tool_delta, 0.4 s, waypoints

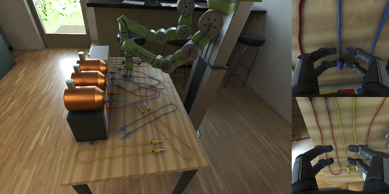R -147 575 1219, 1 100 0, 5 0 -100, 33, tips 18 -24 131, 18 25 130, -18 24 131, -18 -25 131. L -97 666 1001, -3 100 0, -1 0 -100, 19, tips 18 19 131, 18 -17 131, -18 -17 131, -18 17 131. Base. Camera 672, 4 66 75, 100 -6 0

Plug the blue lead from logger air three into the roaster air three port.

R500500500500500500499t500500500i500500500m500500500r500499500 L500499510500500500488t500494500i500508500m500506500r500496500
